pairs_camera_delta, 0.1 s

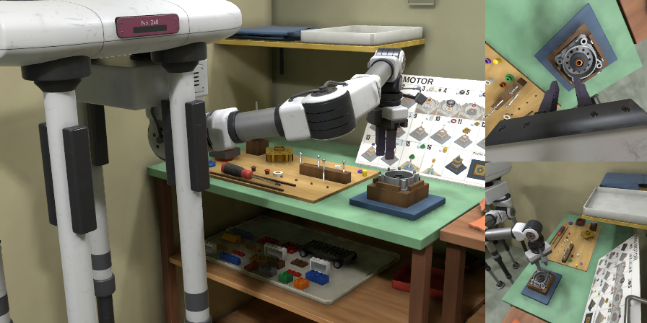R 352 -22 1538, 2 96 26, 36 24 -90, 30. Base. Camera 1309, -2 -96 -27

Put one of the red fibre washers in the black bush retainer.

position x=-43 y=-3 z=+37 rotation rx=+0.1 ry=+2.0 rz=+0.5 | base forward=+0 left=+0 turn_left=+0.0
